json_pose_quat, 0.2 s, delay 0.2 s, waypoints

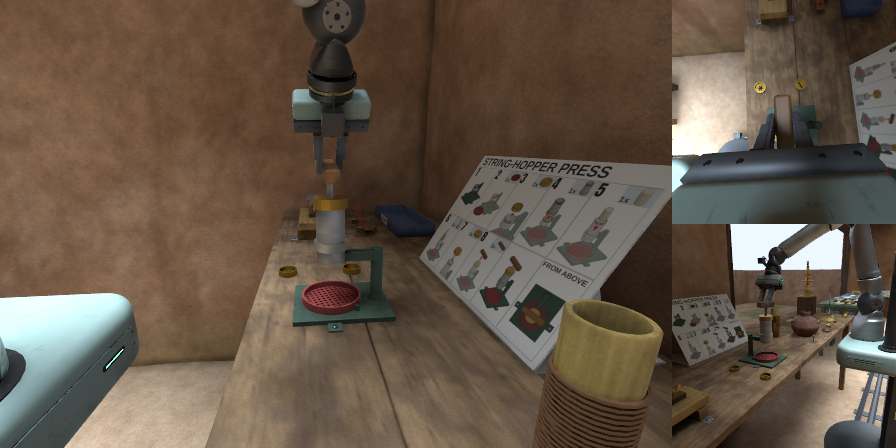R 419 307 1019, 0 51 -86, 100 1 1, 23. Base. Camera 382 -229 1052, 9 96 -25, 100 -9 -1
{"arm": {"position": [0.419, 0.307, 1.019], "rotation": [0.187, -0.677, -0.685, -0.190], "gripper": 0.023}, "base": [0.000, 0.000, 0.000]}

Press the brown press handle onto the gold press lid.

{"arm": {"position": [0.419, 0.302, 1.006], "rotation": [0.183, -0.682, -0.685, -0.181], "gripper": 0.001}, "base": [0.000, 0.000, -0.001]}
